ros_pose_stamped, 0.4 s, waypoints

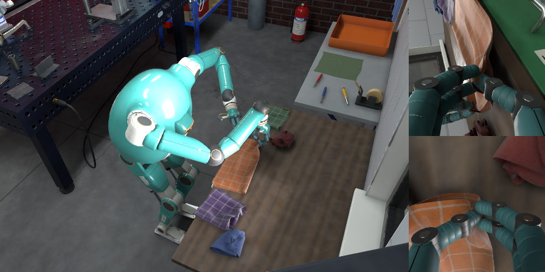R 487 143 829, 2 12 -99, 100 -1 1, 0, tips 0 -4 142, 12 6 145, -12 7 145. L 374 141 828, 55 -75 -38, -13 37 -92, 0, tips 0 5 143, 12 -5 145, -12 -6 145. Base. Camera 800 -1060 2078, -33 63 -70, 91 42 -4
right_pose: {position: {x: 0.4868, y: 0.1427, z: 0.8286}, orientation: {x: -0.708, y: -0.704, z: -0.046, w: 0.036}}
right_gripper: {position: 0.0000}
right_thumb: {thumb_x: 0.0000, thumb_y: -0.0043, thumb_z: 0.1420}
right_index: {index_x: 0.0115, index_y: 0.0062, index_z: 0.1449}
right_middle: {middle_x: -0.0115, middle_y: 0.0068, middle_z: 0.1451}
left_pose: {position: {x: 0.3739, y: 0.1412, z: 0.8276}, orientation: {x: -0.214, y: 0.802, z: -0.521, w: 0.202}}
left_gripper: {position: 0.0000}
left_thumb: {thumb_x: 0.0000, thumb_y: 0.0052, thumb_z: 0.1429}
left_index: {index_x: 0.0115, index_y: -0.0052, index_z: 0.1449}
left_middle: {middle_x: -0.0115, middle_y: -0.0060, middle_z: 0.1450}
base: {forward: 0.0000, left: 0.0000, turn_left: 0.000}

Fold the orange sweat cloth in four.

right_pose: {position: {x: 0.4988, y: 0.1309, z: 0.8595}, orientation: {x: -0.703, y: -0.703, z: -0.080, w: 0.075}}
right_thumb: {thumb_x: 0.0000, thumb_y: 0.0107, thumb_z: 0.1337}
right_index: {index_x: 0.0115, index_y: -0.0086, index_z: 0.1376}
right_middle: {middle_x: -0.0115, middle_y: -0.0081, middle_z: 0.1379}
left_pose: {position: {x: 0.3886, y: 0.1291, z: 0.8585}, orientation: {x: -0.156, y: 0.834, z: -0.486, w: 0.207}}
left_thumb: {thumb_x: 0.0000, thumb_y: -0.0118, thumb_z: 0.1328}
left_index: {index_x: 0.0115, index_y: 0.0080, index_z: 0.1387}
left_middle: {middle_x: -0.0115, middle_y: 0.0074, middle_z: 0.1388}
base: {forward: 0.0003, left: 0.0000, turn_left: 0.000}
